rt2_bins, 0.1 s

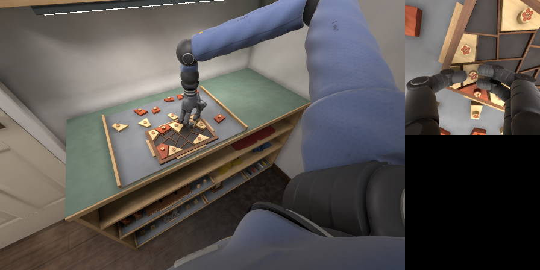R 698 -322 866, 1 0 -100, -38 92 0, 18, tips 0 -22 158, 15 19 160, -15 19 160. Base. Camera 125 -47 1433, 59 -35 -73, -51 -86 0

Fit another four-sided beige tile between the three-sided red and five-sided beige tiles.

0 128 128 132 128 128 128 197 128 127 128 128 128 128 128 128 128 128 128 128
